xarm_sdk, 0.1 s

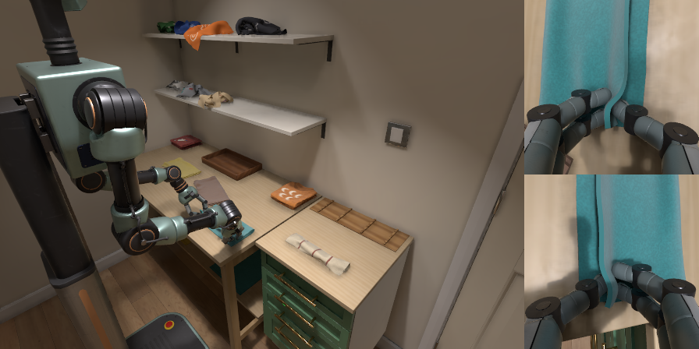R 417 -120 26, 31 39 -87, 94 2 34, 0, tips 0 -9 144, 12 8 145, -12 8 146. L 416 108 26, 32 -38 -87, -94 -2 -34, 0, tips 0 8 143, 12 -8 145, -12 -8 145. Base. Camera -109 -893 816, 59 65 -48, 73 -68 -3
right.set_servo_cartesian([417.4, -120.0, 26.2, 158.5, -21.4, 99.4])
right.set_gripper_position(0)
right.move_thumb(0.0, -8.5, 143.9)
right.move_index(11.5, 8.1, 145.0)
right.move_middle(-11.5, 8.1, 145.7)
left.set_servo_cartesian([415.8, 108.0, 26.1, -158.7, -21.5, -97.1])
left.set_gripper_position(0)
left.move_thumb(0.0, 8.1, 143.2)
left.move_index(11.5, -8.2, 144.9)
left.move_middle(-11.5, -8.4, 145.4)
base.move(0.0, 0.0, 0.0)

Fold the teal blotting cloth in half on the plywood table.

right.set_servo_cartesian([414.8, -120.2, 26.2, 161.8, -22.1, 98.2])
right.set_gripper_position(117)
right.move_thumb(0.0, -19.5, 145.9)
right.move_index(11.5, 18.1, 147.0)
right.move_middle(-11.5, 18.1, 146.7)
left.set_servo_cartesian([414.1, 107.7, 26.0, -161.9, -22.1, -95.9])
left.set_gripper_position(121)
left.move_thumb(0.0, 20.1, 146.2)
left.move_index(11.5, -18.2, 146.9)
left.move_middle(-11.5, -18.4, 146.4)
